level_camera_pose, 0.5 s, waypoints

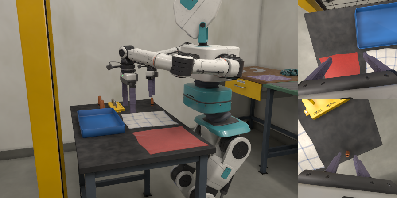R 15 431 1900, 0 100 0, 28 0 96, 51. L -100 352 1284, 0 100 0, -32 0 95, 128. Base. Camera 1313, 0 24 97, 100 1 0
R504608725500600500528500596051 L475588571500600500468500595128 B500500500

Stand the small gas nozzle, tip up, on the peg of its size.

R505623726500600500528500596051
